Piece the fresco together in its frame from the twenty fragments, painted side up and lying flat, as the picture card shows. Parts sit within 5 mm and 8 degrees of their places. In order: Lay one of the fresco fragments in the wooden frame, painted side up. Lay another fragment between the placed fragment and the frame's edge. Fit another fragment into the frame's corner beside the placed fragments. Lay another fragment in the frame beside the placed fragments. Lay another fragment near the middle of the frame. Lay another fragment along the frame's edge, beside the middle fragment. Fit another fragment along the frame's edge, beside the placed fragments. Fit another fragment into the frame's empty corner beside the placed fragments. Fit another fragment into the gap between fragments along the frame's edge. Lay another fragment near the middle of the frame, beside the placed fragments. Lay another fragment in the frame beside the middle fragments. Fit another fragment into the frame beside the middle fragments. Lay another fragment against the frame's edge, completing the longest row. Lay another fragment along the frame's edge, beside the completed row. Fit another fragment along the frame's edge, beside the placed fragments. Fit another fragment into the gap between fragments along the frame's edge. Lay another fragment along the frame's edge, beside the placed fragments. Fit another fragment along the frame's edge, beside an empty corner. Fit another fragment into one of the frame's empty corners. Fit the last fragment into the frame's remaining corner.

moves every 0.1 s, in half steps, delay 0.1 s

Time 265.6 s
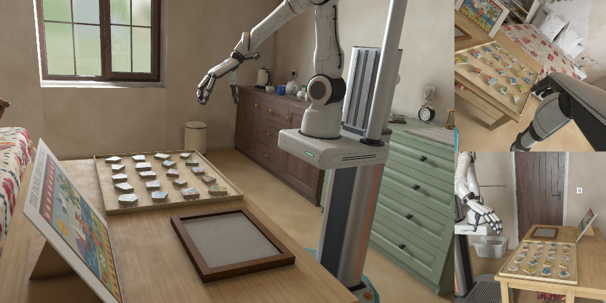C517 R496562655500600499410500457136t521485675i530648677m506649678r482650673l460647646e588447610

hold
Ri499500500m500498500
Ri497500500m500473498r500485502l500497502
Ri494500500m501437479r501441491l502469509
Ri493500499m502423446r502416458l509424494
Rm503445439r503430424l510414454
R501498498m502477457r501468434l506445436
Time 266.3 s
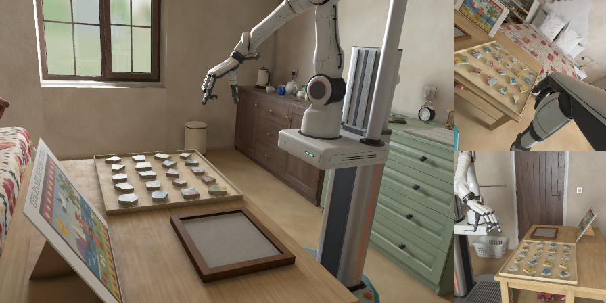C517 R496562655500600499410500457104t521484675i523646677m507573640r484573646l466588650e588447610

Rm501495484r501494466l501486452
Rm500498491r501500492l500501478
Rm500500493r501500497l501500494
Rl501500497
Rl501501498
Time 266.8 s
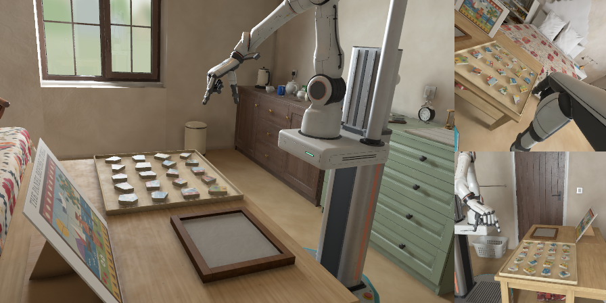C517 R496562655500600499410500457097t521484675i522643678m509562606r486556594l469554587e588447609

Rl501501498e503508497
hold
Rl500500499e506516494
Re507520492
Re507522492
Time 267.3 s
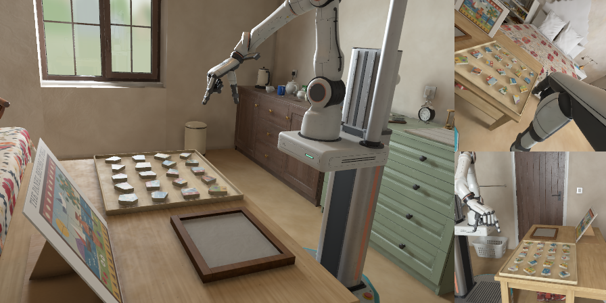C517 R496562655500600499410500457097t521484675i522643678m509562605r486556593l470555585e589449609

Re507522492
Re509526492
Re509530490
Re509532490
R500498500e509534490
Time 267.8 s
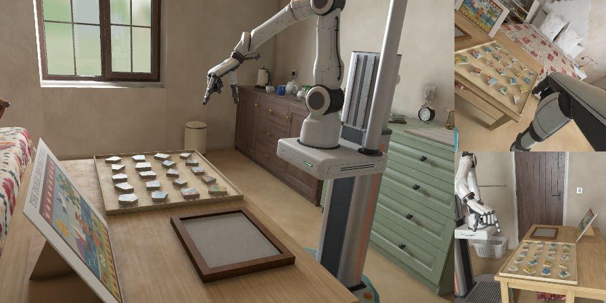C517 R496562655500600500410499457097t521484675i522643678m509562605r486556593l469555585e592458606

Re509538490
Re509540490
Re509540490
Re509540492
Re507540492
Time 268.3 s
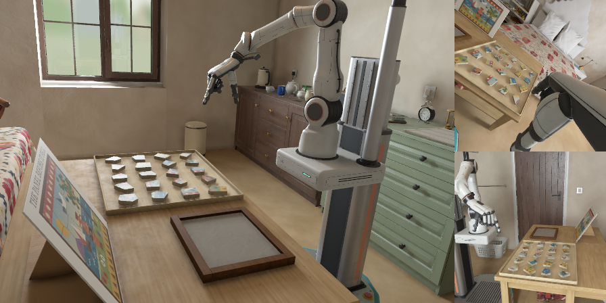C517 R496562655500600499410499457097t521484675i522643678m509562605r486556593l469555585e594469603

Re506540494
Re506540494
Re506540495
Re504540495
Re504540495
